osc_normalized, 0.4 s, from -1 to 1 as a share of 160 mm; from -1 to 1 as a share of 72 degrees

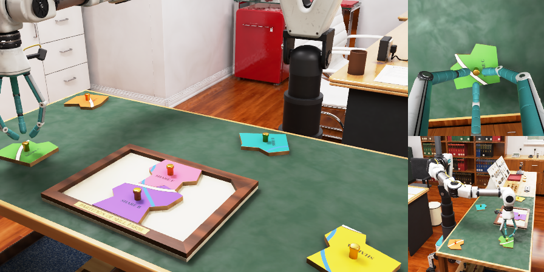R 689 -460 58, 0 0 -100, 58 81 0, 26, tips 0 -19 199, 17 10 200, -17 10 199. Base. Camera 1287 373 471, -79 -45 -41, -50 87 0

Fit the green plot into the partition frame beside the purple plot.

[0.003, 0.002, -0.191, 0.000, 0.000, 0.000, 0.70, 0.000, 0.000, 0.000, 0.000, 0.000, 0.000, 0.000, 0.000, 0.000, 0.000, 0.000, 0.000]
